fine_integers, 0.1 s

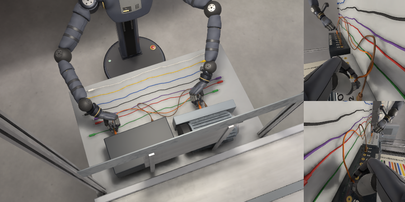R 738 -310 54, 77 -2 -64, -2 100 -5, 0, tips 15 36 124, 16 57 126, 7 43 74, -10 41 66, -22 39 60. L 749 188 53, 77 0 -64, 4 100 5, 1, tips 15 -35 125, 16 -58 125, 7 -44 74, -10 -40 66, -22 -39 59. Base. Camera 1278 -254 1688, -36 11 -93, 33 94 -2
73787,-30997,5386,-524,22656,-481,0,1488,3561,12442,1576,5735,12613,663,4339,7384,-960,4052,6550,-2157,3897,5974,74892,18836,5296,716,22685,330,73,1490,-3550,12471,1572,-5844,12548,653,-4401,7415,-961,-4002,6591,-2160,-3934,5897,0,0,0

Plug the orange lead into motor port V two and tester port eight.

73907,-30904,5263,-524,22660,-487,9,1488,4061,12442,1676,5035,12513,662,4378,7406,-963,3983,6583,-2140,3899,5980,75008,18729,5175,718,22687,329,0,1490,-3550,12371,1672,-5344,12548,666,-4404,7474,-963,-4005,6619,-2146,-3941,5941,9,0,-1
